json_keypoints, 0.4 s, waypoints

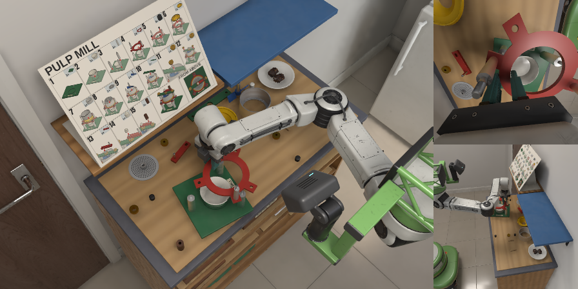R 853 149 158, 0 0 -100, -99 -11 0, 24. Base. Camera 341 601 1359, 39 -36 -85, -68 -74 0
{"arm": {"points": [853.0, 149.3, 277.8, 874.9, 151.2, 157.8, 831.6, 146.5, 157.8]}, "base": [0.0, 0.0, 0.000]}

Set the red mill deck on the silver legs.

{"arm": {"points": [860.2, 197.0, 271.8, 869.2, 200.3, 151.8, 850.1, 194.2, 151.9]}, "base": [0.1, 0.1, 0.000]}
